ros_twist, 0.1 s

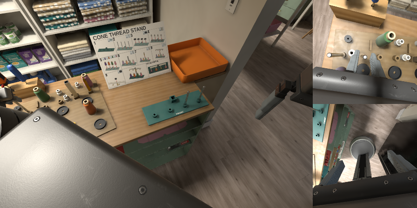R 362 -136 1269, 0 0 -100, 0 -100 0, 110. L 144 811 987, 32 38 -87, 77 -63 0, 28. Base. Head 29 54. Camera 114 36 1527, 51 29 -81, 49 -87 0

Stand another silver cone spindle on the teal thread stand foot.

right_twist: {linear: {x: 0.000, y: 0.000, z: 0.000}, angular: {x: 0.00, y: 0.00, z: 0.00}}
right_gripper: {position: 0.110}
left_twist: {linear: {x: -0.002, y: 0.001, z: -0.069}, angular: {x: 0.00, y: 0.00, z: 0.00}}
left_gripper: {position: 0.028}
cmd_vel: {linear: {x: 0.000, y: 0.000}, angular: {z: 0.00}}
head: {pan: 0.00, tilt: 0.00}
